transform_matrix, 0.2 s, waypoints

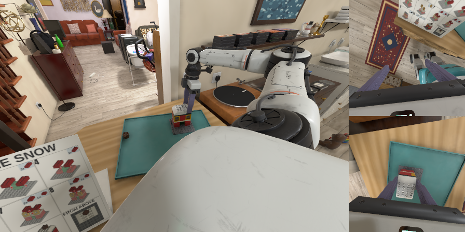R 329 -595 126, 5 4 -100, -67 75 -1, 62. L 268 259 382, 0 0 -100, 0 -100 0, 128. Base. Head -60 40. Camera 112 -73 533, 38 -66 -65, -87 -50 0
right matrix: -0.744 -0.666 0.050 0.329 -0.665 0.746 0.037 -0.595 -0.062 -0.006 -0.998 0.126; gripper: 0.062
left matrix: 1.000 0.000 0.000 0.268 0.000 -1.000 0.000 0.259 0.000 0.000 -1.000 0.382; gripper: 0.128
base: 0.000 0.000 0.000
head: -1.051 0.701

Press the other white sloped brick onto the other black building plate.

right matrix: -0.743 -0.668 0.048 0.329 -0.667 0.744 0.037 -0.595 -0.061 -0.004 -0.998 0.115; gripper: 0.052
head: -1.049 0.701
